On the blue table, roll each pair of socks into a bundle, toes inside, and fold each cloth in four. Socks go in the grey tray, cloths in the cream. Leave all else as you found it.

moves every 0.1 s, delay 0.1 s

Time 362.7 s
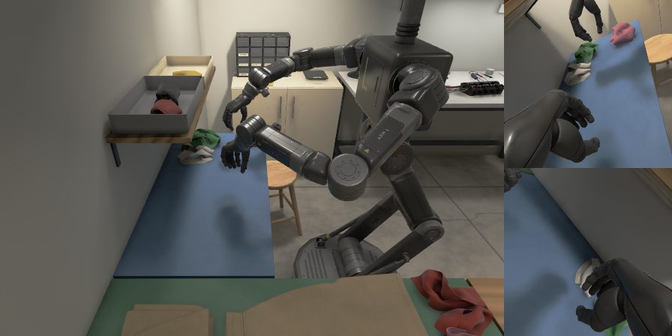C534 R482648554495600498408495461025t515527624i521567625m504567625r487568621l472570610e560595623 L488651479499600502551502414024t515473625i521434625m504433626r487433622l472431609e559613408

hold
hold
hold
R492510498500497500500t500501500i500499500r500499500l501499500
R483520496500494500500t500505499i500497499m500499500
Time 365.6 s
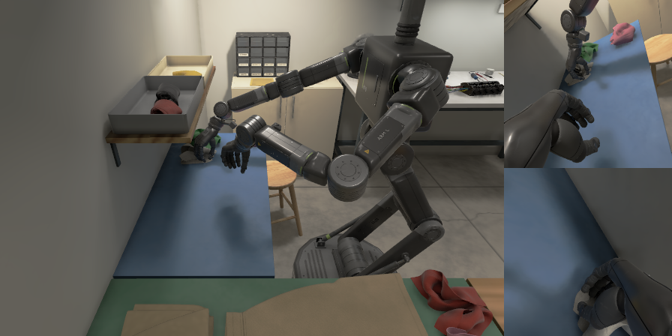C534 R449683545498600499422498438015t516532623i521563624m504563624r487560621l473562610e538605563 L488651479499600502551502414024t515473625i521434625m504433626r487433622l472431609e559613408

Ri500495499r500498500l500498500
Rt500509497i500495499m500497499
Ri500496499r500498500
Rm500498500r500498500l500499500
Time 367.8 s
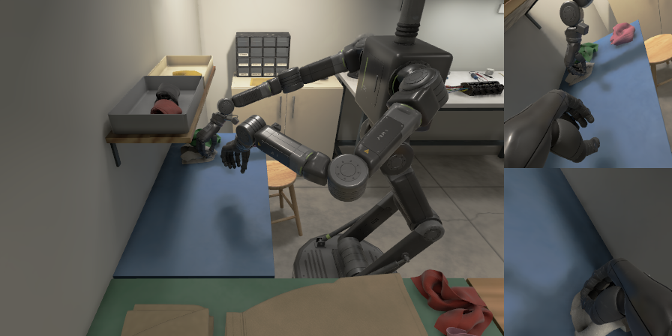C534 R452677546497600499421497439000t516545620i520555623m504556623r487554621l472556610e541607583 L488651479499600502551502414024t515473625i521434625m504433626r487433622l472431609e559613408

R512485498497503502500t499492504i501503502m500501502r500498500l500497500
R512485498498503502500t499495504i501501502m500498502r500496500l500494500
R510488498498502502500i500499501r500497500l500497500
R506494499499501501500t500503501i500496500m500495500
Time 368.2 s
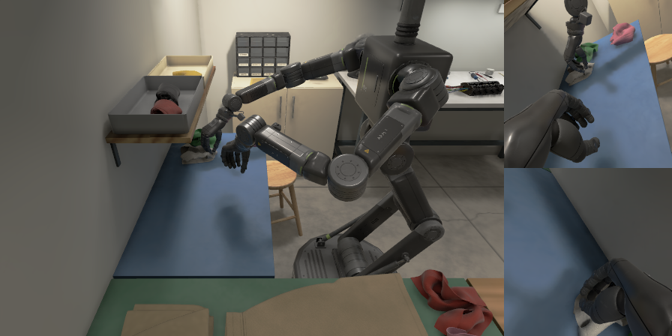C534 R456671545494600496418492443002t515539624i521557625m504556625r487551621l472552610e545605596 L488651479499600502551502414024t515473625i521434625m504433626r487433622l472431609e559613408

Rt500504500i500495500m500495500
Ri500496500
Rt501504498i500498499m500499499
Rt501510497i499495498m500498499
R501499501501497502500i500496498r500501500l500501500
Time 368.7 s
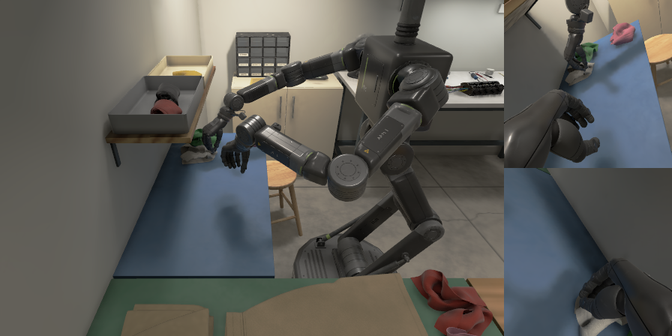C534 R457671545493600495418492443000t515542624i521553626m504551625r487551621l472552610e546605598 L488651479499600502551502414024t515473625i521434625m504433626r487433622l472431609e559613408

R501499501504492504500t501503499i500499499m500501500r500503500l500503500
R502500502506488506500t501495500i500503500m500505500r500506500l500505500
R502500502507487507500t500491500i500505500m500506499r500508500l501506500
R501500503507487508500t500494500i500503500m500505500r500504500l500505500
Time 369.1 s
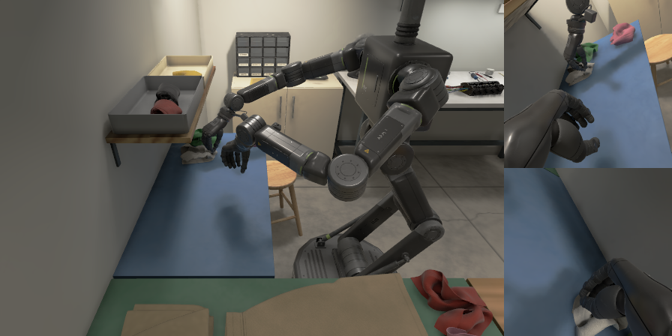C534 R457671545488599499425490435000t515543624i521554625m504552625r487554621l472555610e546605598 L488651479499600502551502414024t515473625i521434625m504433626r487433622l472431609e559613408

R501499503507486508500t500492500i500505500m500507500r500505500l500506500
R502500503507486507500i500504500l500505500
R502500502506486507500t500494500i500505500m500506500r500505500l500506500
R501500502506487507500i500504500r500504500
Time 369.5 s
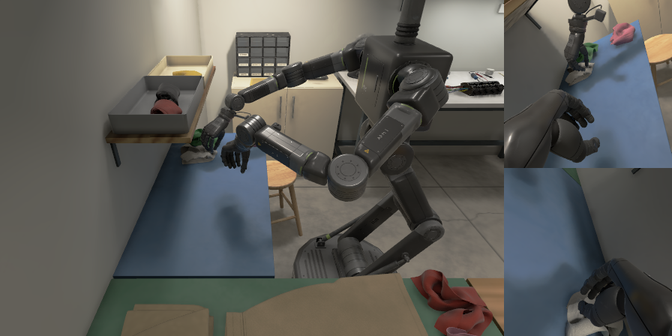C534 R457671547477597506441491420011t515534624i521560625m504560625r487560621l472562610e547606599 L488651479499600502551502414024t515473625i521434625m504433626r487433622l472431609e559613408

R501500503507487507500t500496500i500505500m500504500r500505500l500504500
R502500503507486507500t500495500i500505500m500504500r500505500l500504500
R502500503507486507500m500504500l500504500
R501500503506487507500t500495500i500504500m500505500r500504500l500505500
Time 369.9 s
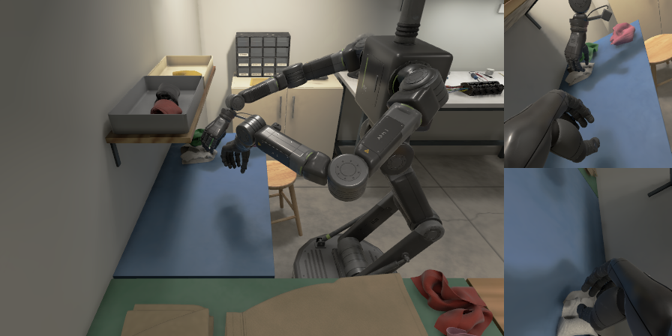C534 R456672548465593509459494409021t515529624i521565625m504565625r487566621l472567610e548607600 L488651479499600502551502414024t515473625i521434625m504433626r487433622l472431609e559613408

R501500504506487508500i500503500r500503500
R500504503506489506500
R498511502503494503500
R496516501
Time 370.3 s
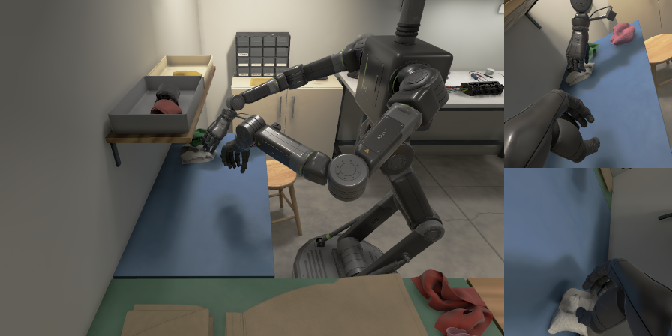C534 R456673549454588510477499403030t515524624i521569625m503570625r487570621l472572610e549609600 L488651479499600502551502414024t515473625i521434625m504433626r487433622l472431609e559613408

R495518500
R496515500
R499509500
R501504500
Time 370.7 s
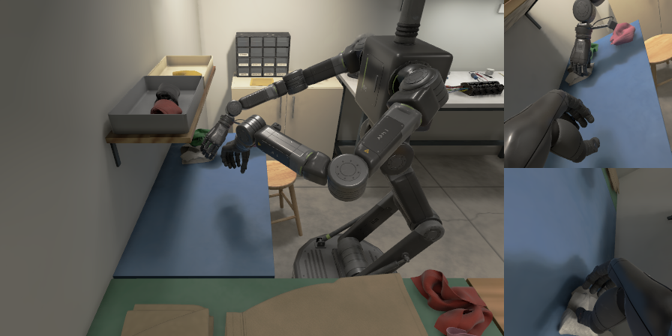C534 R453680550453588510479500402030t515524624i521569625m503570625r487570621l472572610e548613593 L488651479499600502551502414024t515473625i521434625m504433626r487433622l472431609e559613408

R501503501
R501502500
hold
hold
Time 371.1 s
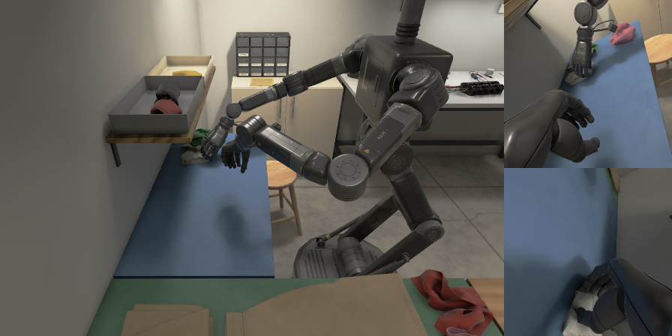C534 R453682550453588510479500402030t515524624i521569625m503570625r487570621l472572610e548614592 L488651479499600502551502414024t515473625i521434625m504433626r487433622l472431609e559613408

Rr500497500l500497500
Rt501504500i500499500m501499500r500495500l500495500
Rt501506499i500498500
hold
Ri500498500m500499500l500498500
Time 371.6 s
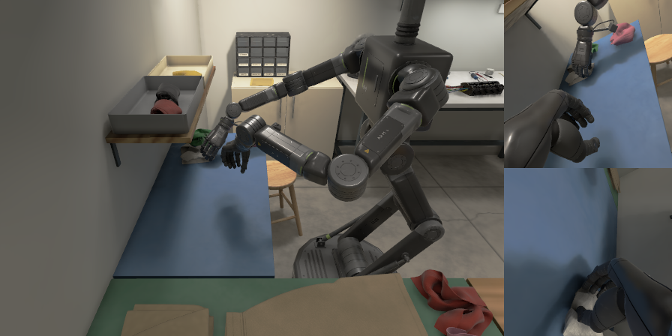C534 R453682549453588510479499402027t515527624i521568625m504569625r487566621l472568610e548614592 L488651479499600502551502414024t515473625i521434625m504433626r487433622l472431609e559613408

Rt500502500i500498500r500499500
Rt500502500m500499500
Rt500504500i500497500m500498500r500499500
Rt500505499i500496499m500497500r500498500l500499500
Rt500506499i500495499m500497500l500498500
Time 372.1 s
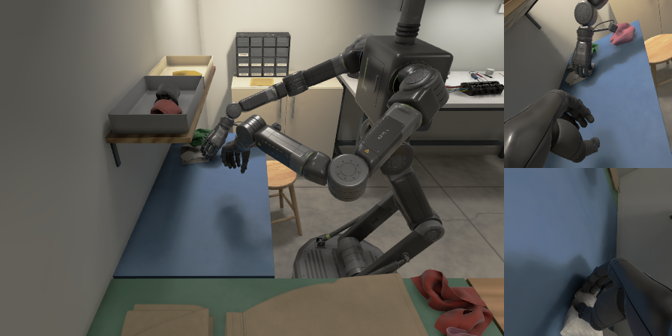C534 R453682549453588510479499402019t516532623i521566625m504567625r487564621l472566610e548614592 L488651479499600502551502414024t515473625i521434625m504433626r487433622l472431609e559613408

R501499501r500498500l500497500
Rt500499501i500499500r500498500
Rt500499501m500499500r500498500l500498500
Rr500498500
Ri500499500m500498500l500499500
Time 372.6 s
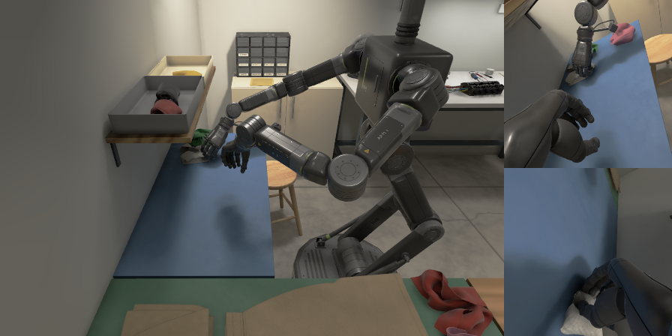C534 R453682550453588510479500402013t516535623i521562624m504565625r487562621l472563610e548614592 L488651479499600502551502414024t515473625i521434625m504433626r487433622l472431609e559613408

Rt500501500r500498500l500499500
Ri500498500l500498500
Rt500501500m500499500
Rt500502500m500499500r500499500
Ri500499500
Ri500498500m500498500r500499500l501499500
Rt500502499r500499500
Rt500502499i500498500m500498500r500498500l500498500
Ri500498500
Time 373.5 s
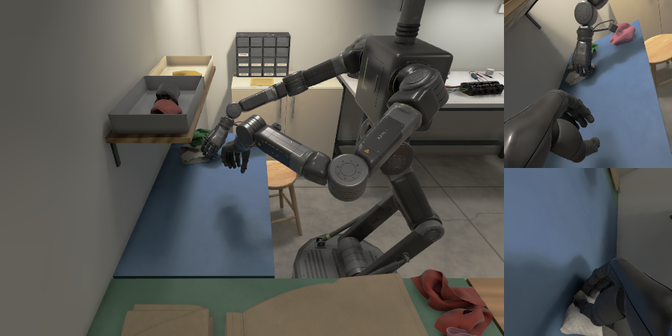C534 R453682550453588510479500402007t516538623i521559625m504561625r487557621l472559610e548614592 L488651479499600502551502414024t515473625i521434625m504433626r487433622l472431609e559613408

Rt500502500
Rt500501500
R503495499m500499500
R507490497r500499500l500499500e500492511
R508486497t500501500i500499500m500498500
R509486497i500499500 L501499499
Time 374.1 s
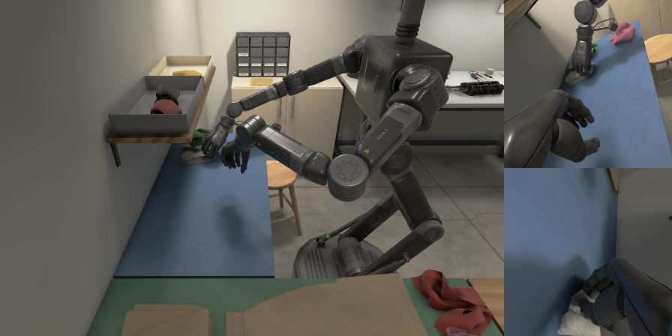C534 R454681549453588510479500402005t516539623i521558625m504560625r487556621l472558610e548612594 L488651479499600502551502414024t515473625i521434625m504433626r487433622l472431609e559613408

R514482492499501498500t500502500i500498500 L502498487501501501500
R522477486497503496500r500499500l501499500 L504497472502501501500
R526474483497505494500t500503499i500498499m500499499 L505496463502501501500
R527475482497505494500t500503499i500498499m500498499r500498500l500498500 L506496462502502501500
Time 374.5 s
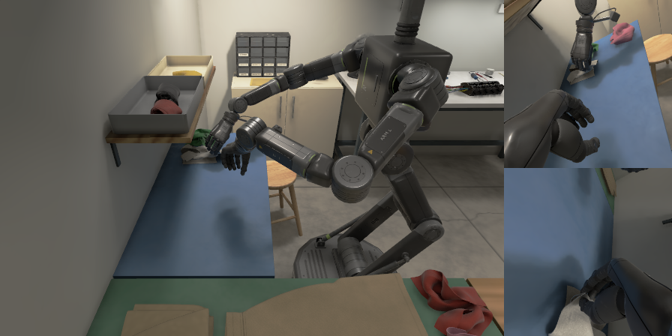C534 R460673546456589509477498403002t516540623i521557625m504559625r487555621l472557610e549608602 L489650473498600503550504413024t515473625i521434626m504433626r487433622l472431609e562612404

R526474482496505494500t500504499i500497499 L505496462502502501500
R527474483496505493500t500504499m500498500 L504497462502502501500
R526474484496505493500t500505499 L504496463502502501500
R526474484496505494500t500506498i500496499 L505496464503501501500
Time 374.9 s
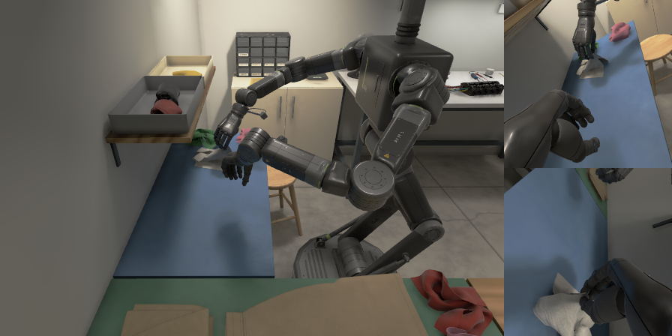C534 R472662538464593508469496405000t516542622i521556625m504557624r487554621l472555610e551602609 L490649457496600506548507412024t515473625i521434626m504433626r487433622l472431609e569610395

R522471484496504495500i500495499m500499500r500499500 L505497472503501502500
R517468483497503496500t500506498m500498500l500499500 L504499481503500502500
R514467483497503497500t500507497i499494498m500498499e495487500 L504499488503500501500
R513465483496503497500t501508497i499493498m500498499r500499500e494486499 L504499489503500501500
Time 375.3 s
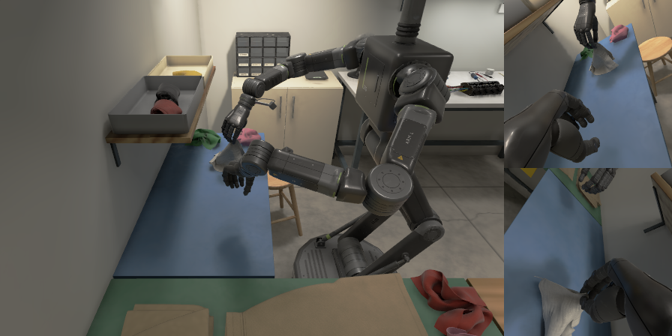C534 R481651530472596505463494407000t516542622i521556625m504556625r487553621l472555610e551598611 L492648444494599511546512412024t515473625i521434625m504433626r487433622l472431609e576609390

R513466484496502497500l501499500 L504499489503500502500
R514466484497502497500t501509497 L504499489503500502500
R514466484497502497500 L505499489503500502500
R514466483496502498500m500498500 L504499489503500502500
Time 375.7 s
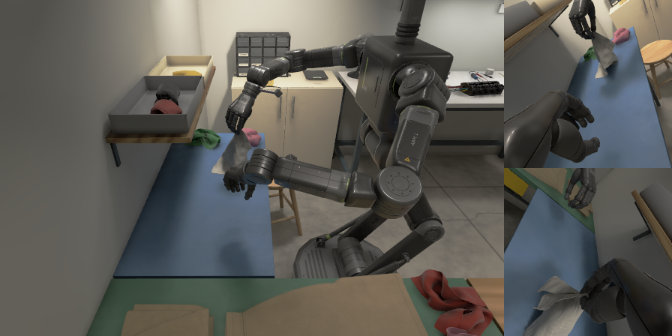C534 R487636523476597501459491409000t515542623i521556625m504555624r487552621l473554610e549593611 L493648439492598516546518413024t515473625i521434625m504433626r487433622l472431609e580609388

R514466483496502498500r500499500 L504499489503500502500
R514465484497503497500i500493497l500499500 L504499489503500502500
R514466484497503497500i500492497m500498499 L504499489503500501500
R513467484497502497500e492484492 L504499489503500501500
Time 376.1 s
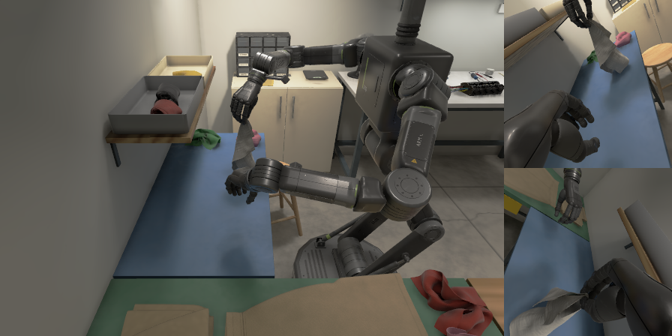C534 R493622515480598497456488411000t516543623i521556625m504554625r487551621l473554610e546588608 L495648434489597520545523414024t515473625i521434625m504433626r487433622l472431609e583609386

R514466484496502497500 L505499489504500502500e507497495
R514467485496502498500 L505499489504500502500
R510478490498502498500 L503498493
R504490497
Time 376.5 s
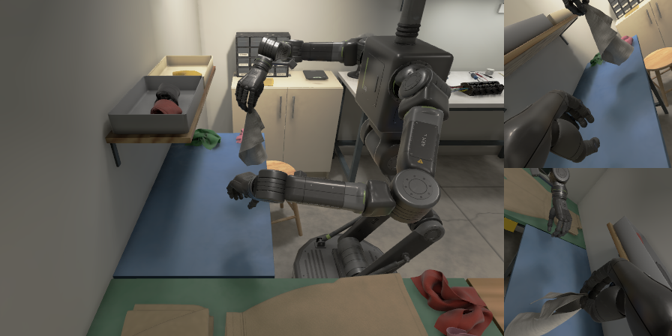C534 R498610509483598493452486413000t516543623i521556625m504554624r487551621l473553610e543582605 L496648430487596525545528415024t515473625i521434625m504433626r487433622l472431609e587608384

R501498501500500500500
L501499502
hold
R501499501
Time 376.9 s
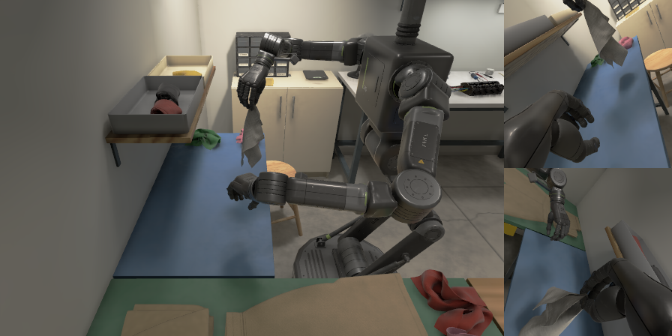C534 R499606507484598492451485414000t516543623i521556625m504554624r487551621l473553610e542581604 L496648429486596526544529415024t515473625i521434625m504433626r487433622l472431609e587608384

hold
hold
hold
hold
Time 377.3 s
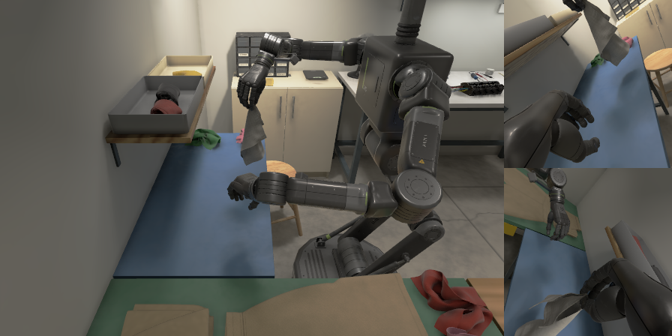C534 R499606507484598492451485414000t516543623i521556625m504554624r487551621l473553610e542581604 L496648429486596526544529415024t515473625i521434625m504433626r487433622l472431609e587608384

hold
hold
hold
hold
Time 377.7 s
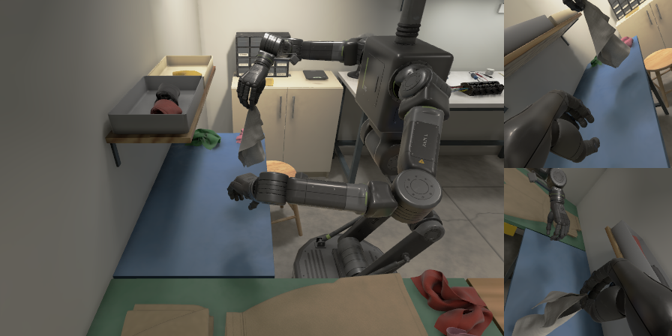C534 R499606507484598492451485414000t516543623i521556625m504554624r487551621l473553610e542581604 L496648429486596526544529415024t515473625i521434625m504433626r487433622l472431609e587608384

hold
hold
hold
hold
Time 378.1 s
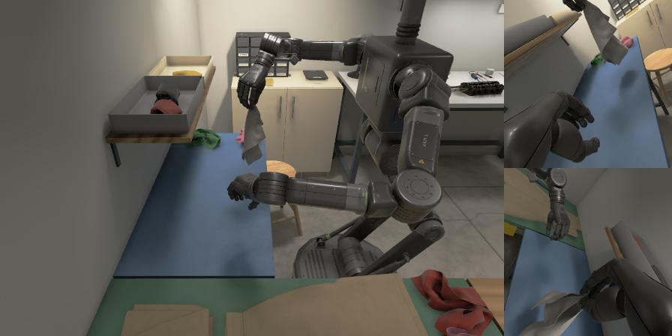C534 R499606507484598492451485414000t516543623i521556625m504554624r487551621l473553610e542581604 L496648429486596526544529415024t515473625i521434625m504433626r487433622l472431609e587608384

hold
hold
hold
hold
